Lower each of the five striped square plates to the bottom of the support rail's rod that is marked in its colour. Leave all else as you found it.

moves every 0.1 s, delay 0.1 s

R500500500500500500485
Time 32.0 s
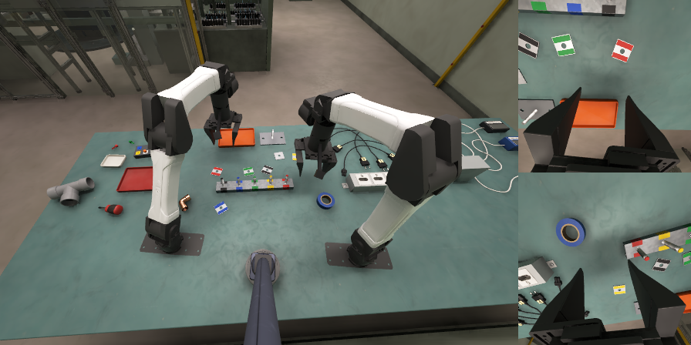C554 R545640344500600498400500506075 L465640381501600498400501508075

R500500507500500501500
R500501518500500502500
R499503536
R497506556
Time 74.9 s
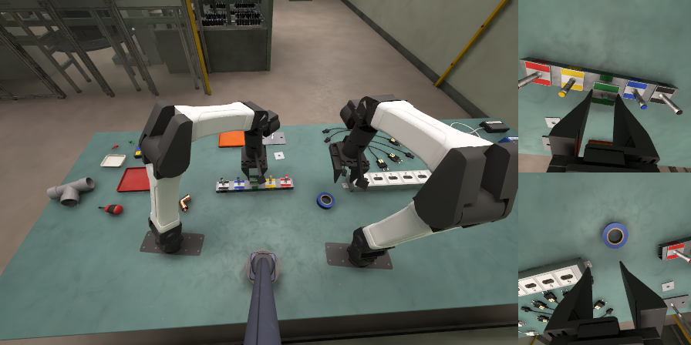C554 R569636335500600499400500505049 L497652347503600500400503492039

L502527502502499500500
L500521500501499501500
L498517499500499502500
L498514498
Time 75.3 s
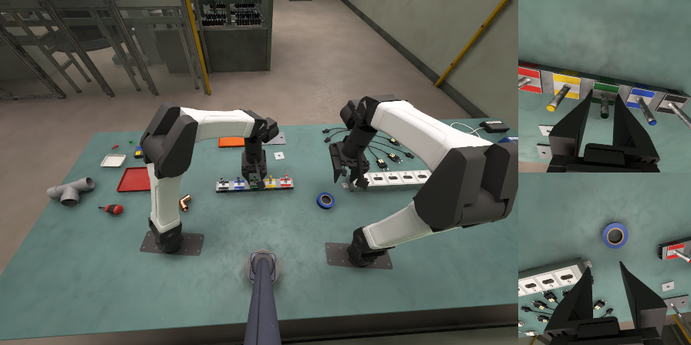C554 R569636335500600499400500505049 L497658347504600501400504492039

hold
hold
L498511498499499502521
hold
hold
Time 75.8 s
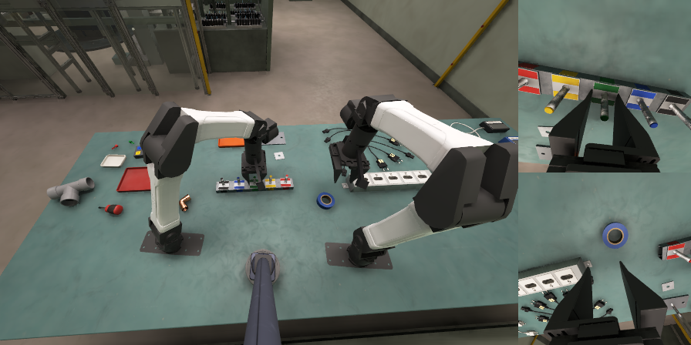C554 R569636335500600499400500505049 L497658347505600501400505491048

hold
L488499493498500506500
L482478487496500508500
L475455486495502508500
L472432491496504506500
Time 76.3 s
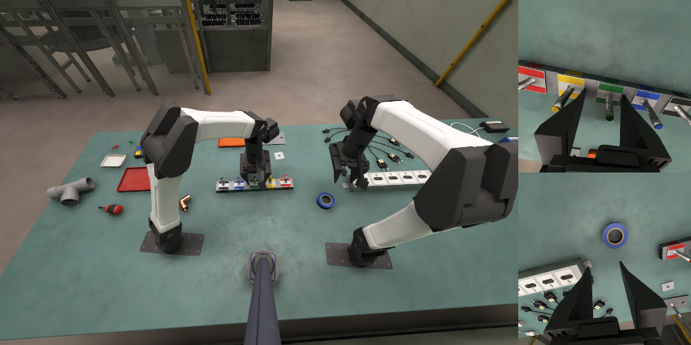C554 R569636335500600499400500505049 L497658347504600500400505491060

L469422507501505501500
L459429523505507497500
L442451534506506497500
L429478537504506500500
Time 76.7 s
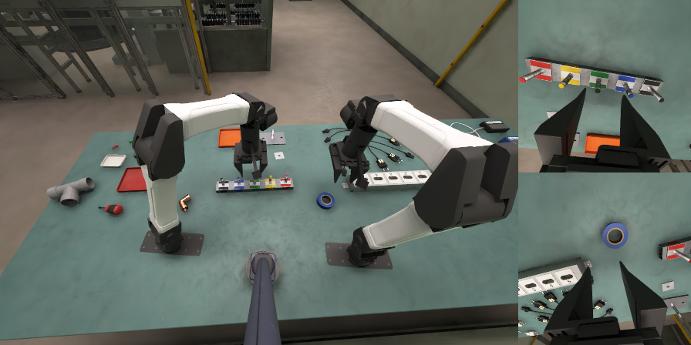C554 R569636335500600499400500505049 L491641348503600500400503493060

L424496538
L424504539501506502500
L427505534500506503500
L434503528499504502500
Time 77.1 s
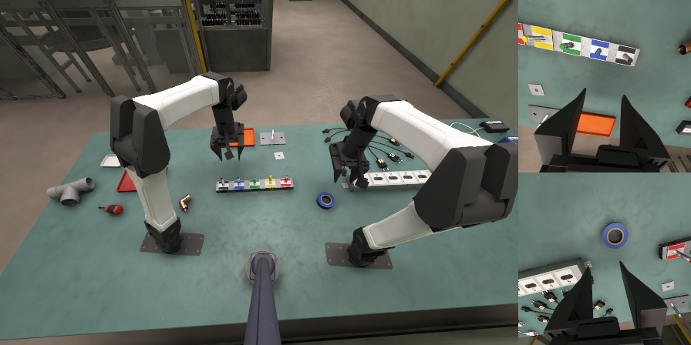C554 R569636335500600499400500505049 L471636361503600503400504492060

L447502521498503502500
L462501517498502502500
L476501513499501501500
L487501508
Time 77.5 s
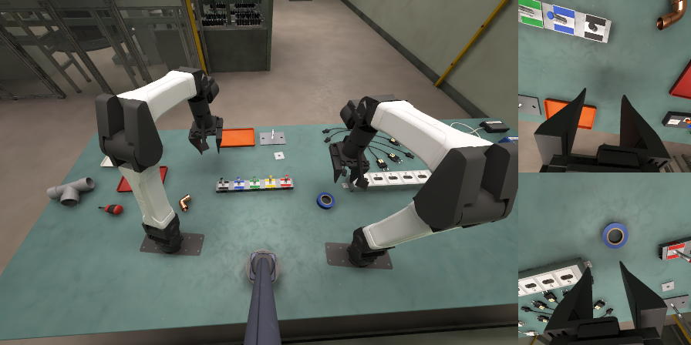C554 R569636335500600499400500505049 L453636369502600502400502490060

hold
hold
hold
hold
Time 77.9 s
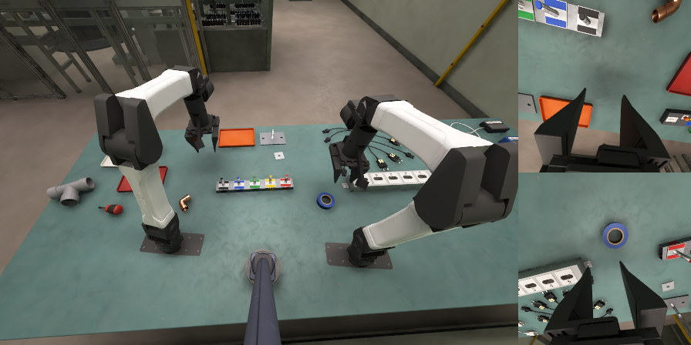C554 R569636335500600499400500505049 L450636370502600502400502491060

hold
hold
hold
hold
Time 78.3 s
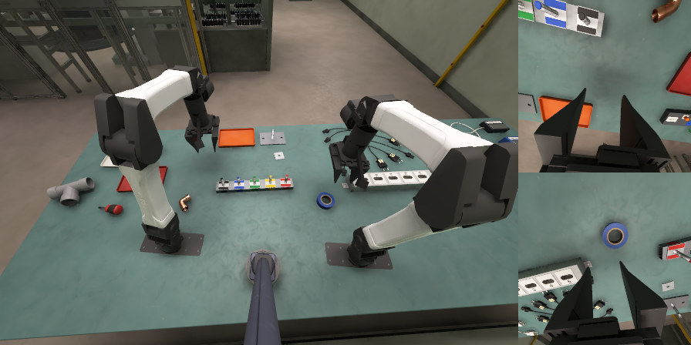C554 R569636335500600499400500505049 L450636370502600502400502491060

hold
hold
hold
hold
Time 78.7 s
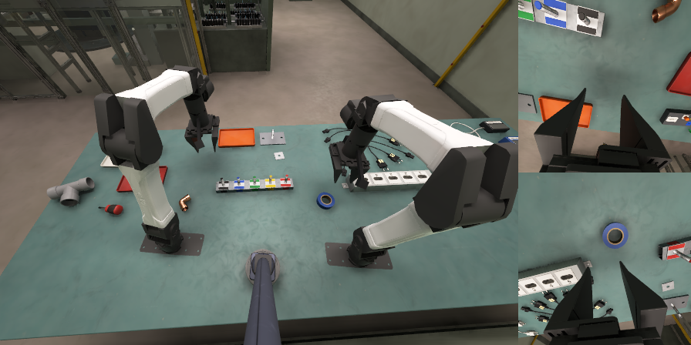C554 R569636335500600499400500505049 L450636370502600502400502491060

done
